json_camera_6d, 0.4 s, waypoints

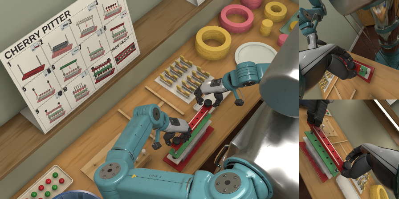R 218 12 1463, 0 57 82, -95 -26 18, 36, tips 15 21 125, 24 72 125, 6 72 125. L 94 144 1370, -1 58 81, -93 29 -22, 36, tips 15 -21 124, 24 -72 126, 6 -72 125. Base. Camera 1383, 0 -58 -82
{"right": {"position": [0.218, 0.012, 1.463], "rotation": [-0.320, 0.778, -0.541, -0.947, -0.262, 0.185], "gripper": 0.036, "thumb": [0.015, 0.021, 0.125], "index": [0.024, 0.072, 0.125], "middle": [0.006, 0.072, 0.125]}, "left": {"position": [0.094, 0.144, 1.370], "rotation": [0.363, 0.758, -0.542, -0.932, 0.291, -0.217], "gripper": 0.036, "thumb": [0.015, -0.021, 0.124], "index": [0.024, -0.072, 0.126], "middle": [0.006, -0.072, 0.125]}, "base": [0.000, 0.000, 0.000]}

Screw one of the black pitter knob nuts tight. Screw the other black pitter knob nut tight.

{"right": {"position": [0.219, 0.012, 1.463], "rotation": [0.420, 0.739, -0.527, -0.907, 0.344, -0.241], "gripper": 0.036, "thumb": [0.015, 0.021, 0.125], "index": [0.024, 0.072, 0.125], "middle": [0.006, 0.072, 0.125]}, "left": {"position": [0.095, 0.144, 1.370], "rotation": [0.902, 0.353, -0.250, -0.432, 0.735, -0.522], "gripper": 0.036, "thumb": [0.015, -0.021, 0.124], "index": [0.024, -0.072, 0.126], "middle": [0.006, -0.072, 0.125]}, "base": [0.000, 0.000, 0.000]}
